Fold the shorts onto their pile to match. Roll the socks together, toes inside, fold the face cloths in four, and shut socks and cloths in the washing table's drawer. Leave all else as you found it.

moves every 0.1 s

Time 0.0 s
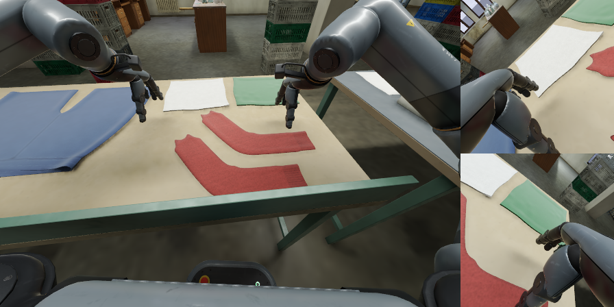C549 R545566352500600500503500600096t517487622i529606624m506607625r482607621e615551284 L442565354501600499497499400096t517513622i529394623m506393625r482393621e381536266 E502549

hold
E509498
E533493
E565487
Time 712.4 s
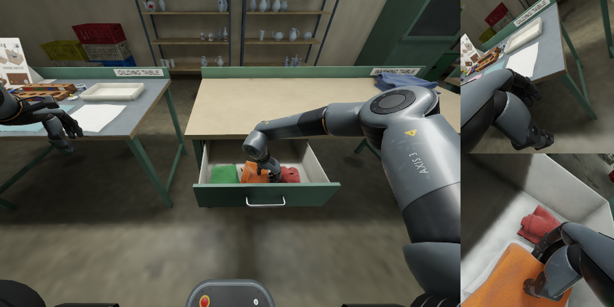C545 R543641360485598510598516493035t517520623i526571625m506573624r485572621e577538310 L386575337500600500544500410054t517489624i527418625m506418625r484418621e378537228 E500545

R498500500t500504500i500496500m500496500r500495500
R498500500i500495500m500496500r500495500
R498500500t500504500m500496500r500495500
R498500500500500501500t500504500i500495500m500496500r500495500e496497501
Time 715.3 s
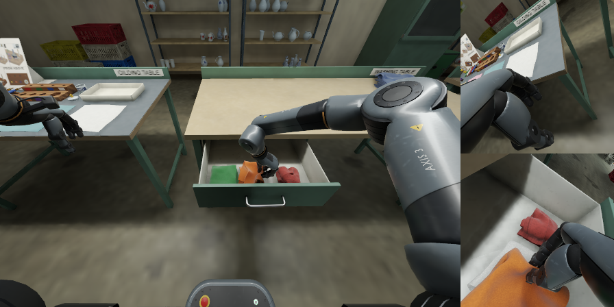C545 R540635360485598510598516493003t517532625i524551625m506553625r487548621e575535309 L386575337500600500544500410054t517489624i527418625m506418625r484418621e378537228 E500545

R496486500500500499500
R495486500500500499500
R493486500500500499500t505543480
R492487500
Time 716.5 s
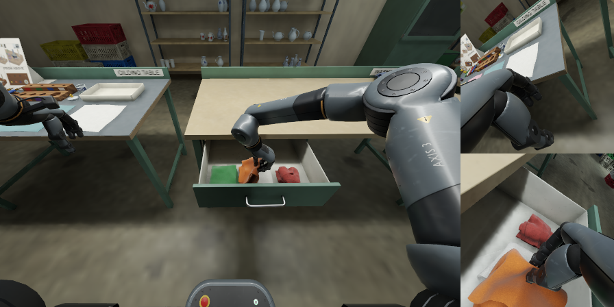C545 R534625360487599510599514493003t517532625i524551625m506553625r487548621e573530309 L386575337500600500544500410054t517489624i527418625m506418625r484418621e378537228 E500545

R504498500
R508497499
R510496499500500499500
R511497500
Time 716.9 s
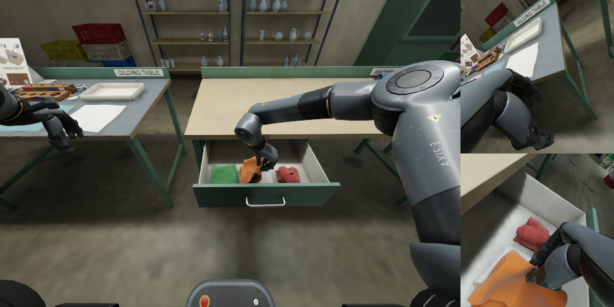C545 R537624360488599510599513493003t517532625i524551625m506553625r487548621e575529308 L386575337500600500544500410054t517489624i527418625m506418625r484418621e378537228 E500545

R512498500500500499500
R513499499500500498500
R513500499
R512502499499500499500
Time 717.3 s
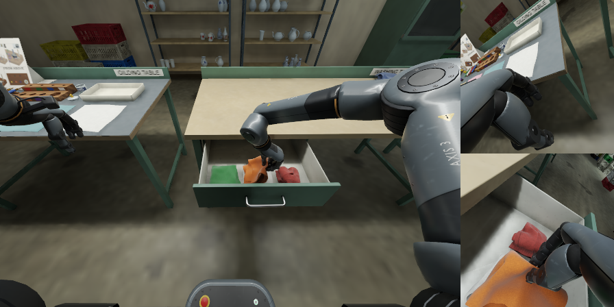C545 R544624360490599510599511493003t517532625i524551625m506553625r487548621e578528307 L386575337500600500544500410054t517489624i527418625m506418625r484418621e378537228 E500545

R510504499499500498500
R509505499500500498500
R508507499500500498500
R507509499
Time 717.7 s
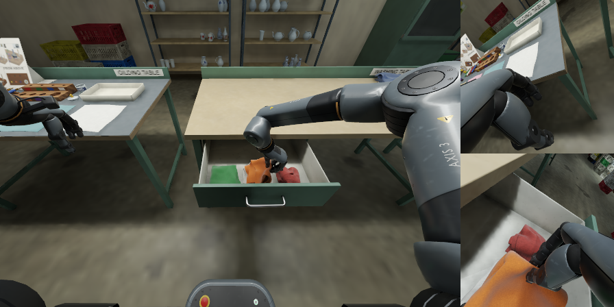C545 R547626359492599509599508493003t517532625i524551625m506553625r487548621e579529307 L386575337500600500544500410054t517489624i527418625m506418625r484418621e378537228 E500545

R505511500500500499500
R503510500500500499500
R501506500
hold
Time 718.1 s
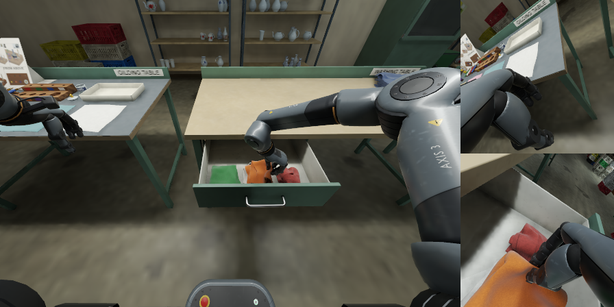C545 R549630359493599509599507493003t517532625i524551625m506553625r487548621e578531308 L386575337500600500544500410054t517489624i527418625m506418625r484418621e378537228 E500545

hold
hold
R502504499500500499500
R504508499
R504510499500500499500
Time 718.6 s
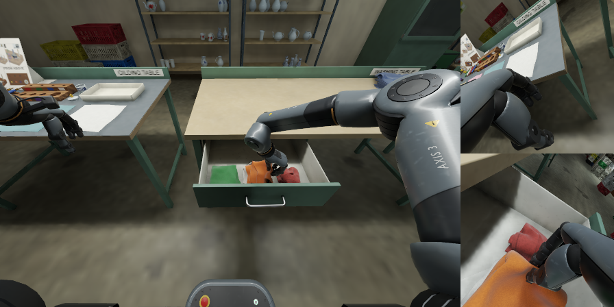C545 R549632359494599509600506493003t517533625i524551625m506553625r487548621e578532308 L386575337500600500544500410054t517489624i527418625m506418625r484418621e378537228 E500545

R503510500
R502511500500500499500
R502511500500500498500
R502511500
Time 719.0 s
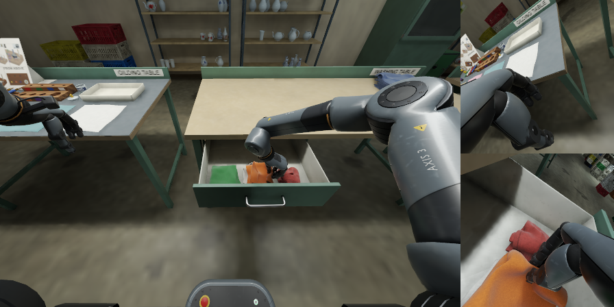C545 R551636359496600509600504492003t517533625i524551625m506553626r487548621e577535309 L386575337500600500544500410054t517489624i527418625m506418625r484418621e378537228 E500545

R501509500
R500505500
hold
hold
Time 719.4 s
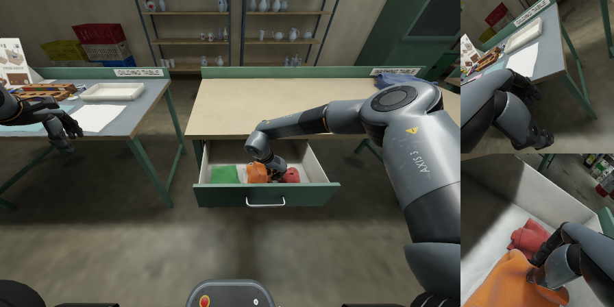C545 R551639359497600509600504492003t517533625i524551625m506553626r487548621e576537310 L386575337500600500544500410054t517489624i527418625m506418625r484418621e378537228 E500545

R500500500500500499500
hold
hold
R500499500t505541480i498476488
R499498500t503529488i499487494m500496496r499507501
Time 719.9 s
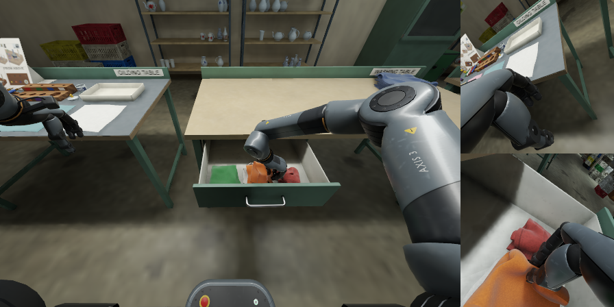C545 R551639359497600509600503492003t517533625i524551625m506553626r487548621e576537310 L386575337500600500544500410054t517489624i527418625m506418625r484418621e378537228 E500545

R498498500500500499500t500503498i501509500m500512500r498518502
R498498500t500485499i502521501m500524501r497528501
R498497500t499480499i502524499m500519499r498520499
R498497500500499499500t500480499i502521498m500516498r499510499e496495500
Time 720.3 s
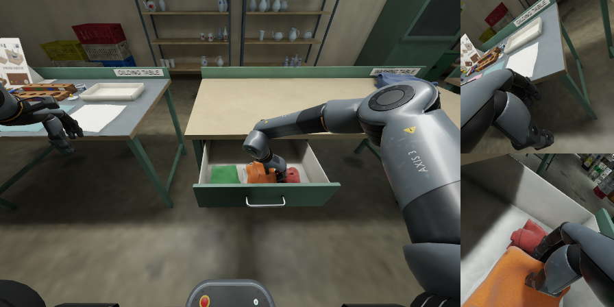C545 R550638359498600509600502492032t517523624i526570626m506573626r485573622e575536310 L386575337500600500544500410054t517489624i527418625m506418625r484418621e378537228 E500545

R498496500t500491499i501510498m500506498r499505499
R498494500t500499500i500502500m500502500
R498494500500501499500
R498494500
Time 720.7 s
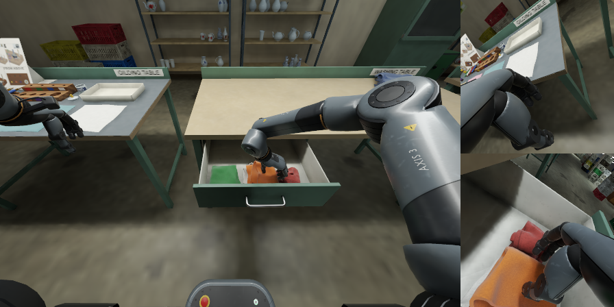C545 R549636359500600509600501493047t517515623i526579625m506578624r485578621e574535310 L386575337500600500544500410054t517489624i527418625m506418625r484418621e378537228 E500545

R498494500
R497493500
R494491501500499499500
R491488501
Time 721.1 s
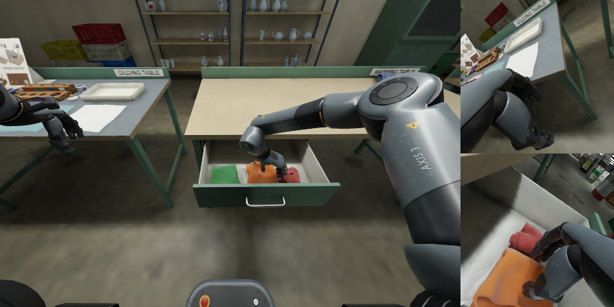C545 R547633359501600509600500493046t517515624i526578625m506578625r485578621e573533310 L386575337500600500544500410054t517489624i527418625m506418625r484418621e378537228 E500545

R490487501500499499500
R489487500
R489487500500499499500
R489487500
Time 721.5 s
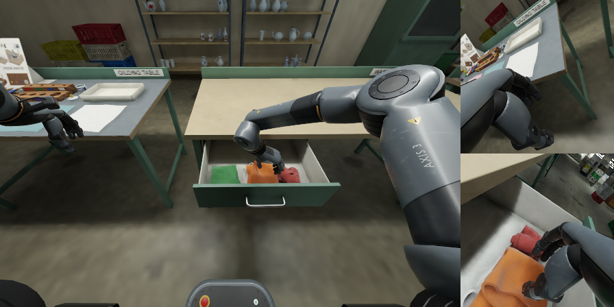C545 R543627359502600509600499495046t517515624i526578625m506578625r485578621e570530310 L386575337500600500544500410054t517489624i527418625m506418625r484418621e378537228 E500545

R487487500499499499500
R484486500499499498500
R483486499500498498500
R483486498500498498500
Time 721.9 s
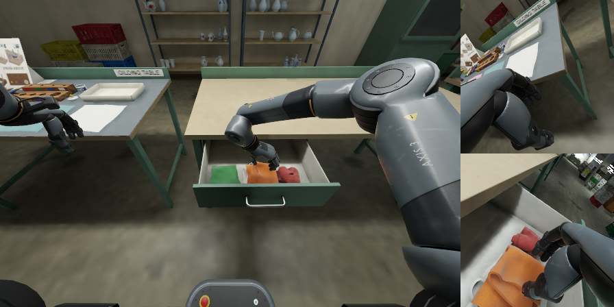C545 R536621359504600508600496496046t517515624i526578625m506578625r485578621e566528310 L386575337500600500544500410054t517489624i527418625m506418625r484418621e378537228 E500545

R483486499
R483486499499499499500
R483486499499498498500
R484487499499498498500
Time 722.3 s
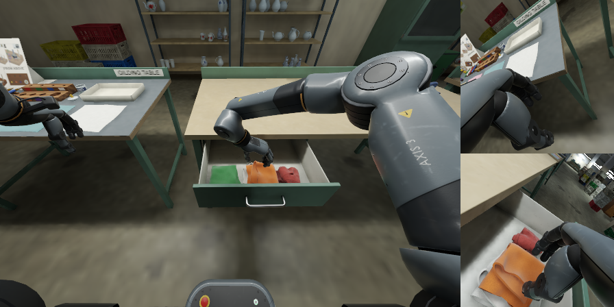C545 R529615358506600507600494499046t517515624i526578625m506578625r485578621e561526310 L386575337500600500544500410054t517489624i527418625m506418625r484418621e378537228 E500545

R490492499
hold
hold
R501500500
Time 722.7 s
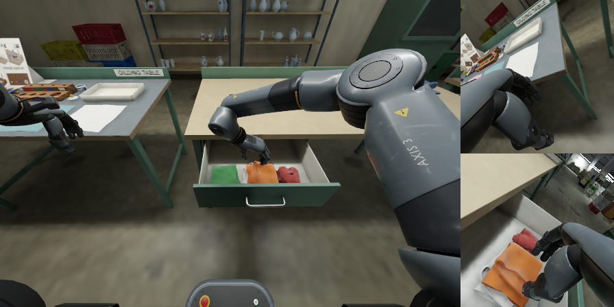C545 R526612358507600507600493500046t517515624i526578625m506578625r485578621e559526309 L386575337500600500544500410054t517489624i527418625m506418625r484418621e378537228 E500545

hold
hold
R502505500500500499500t500495500i500505500m500505500r500506500
R504512501500501498500t500493500i501507500m500507500r499507500
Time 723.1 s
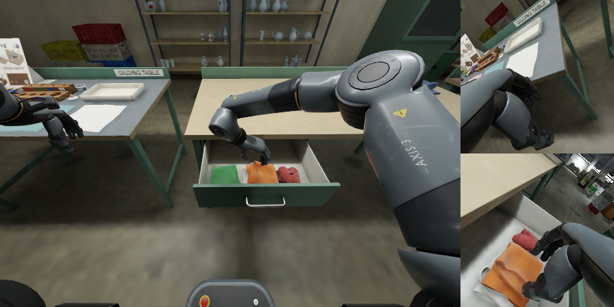C545 R527614358508599507600492500051t517513624i527581625m506580625r484581621e559526310 L386575337500600500544500410054t517489624i527418625m506418625r484418621e378537228 E500545

R504516501501501498500
R505516501501501498500
R505516500500502497500r500501500
R505518500500502497500
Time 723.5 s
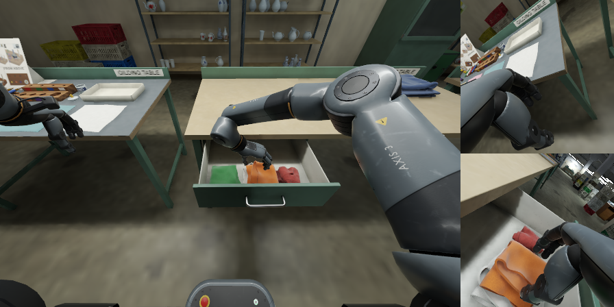C545 R529620359512599507599489497060t517509624i527585625m506585625r484585621e557531311 L386575337500600500544500410054t517489624i527418625m506418625r484418621e378537228 E500545

R505518501501501497500
R506518501501501497500
R505517500501502498500
R505516500500502498500
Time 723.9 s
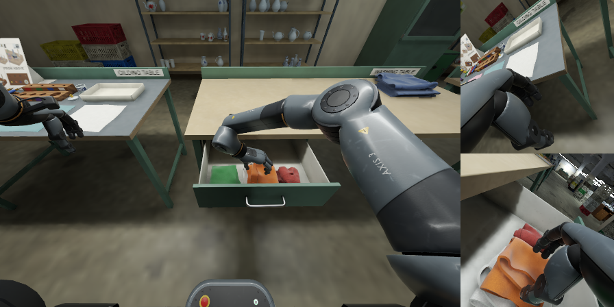C545 R531628359516598507599485495060t517508624i527585625m506585625r484585621e555537312 L386575337500600500544500410054t517489624i527418625m506418625r484418621e378537228 E500545

R505515501500501498500
R504513500500501498500
R503507500
R501502500
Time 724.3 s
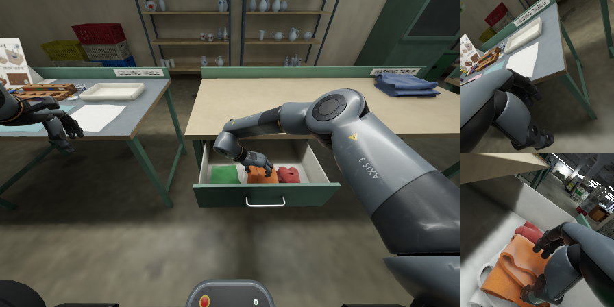C545 R533634359519598507598482493060t517508624i527585625m506585625r484585621e553541312 L386575337500600500544500410054t517489624i527418625m506418625r484418621e378537228 E500545

hold
hold
R499501497500500502500t500497500i500503500m500503500r500503500
R498501495500500504500
R499501495499500504500
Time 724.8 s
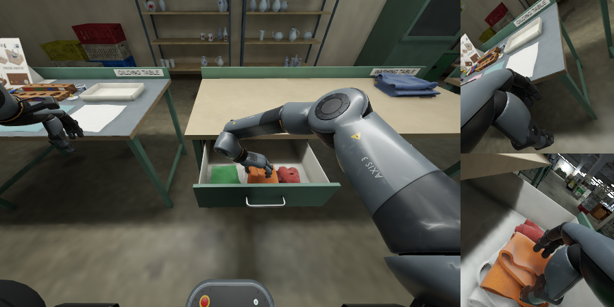C545 R533634358516599507599485493064t517506624i527587625m506587625r484587621e555540312 L386575337500600500544500410054t517489624i527418625m506418625r484418621e378537228 E500545

R499501495499500504500
R499502495499500505500
R499502495499501505500
R499502495499501504500
